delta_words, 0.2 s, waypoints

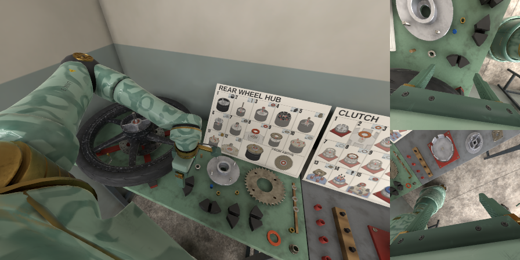R 531 189 -153, 0 100 1, 82 0 -57, 110. L -25 467 262, -1 100 0, -36 -1 -93, 92. Base. Head 35 45. Camera 570, 0 71 71, 100 0 0

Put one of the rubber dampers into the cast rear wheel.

R left 1 L right 4 down 33 near 6 cw 1 tipright 1 B500500500 E499500
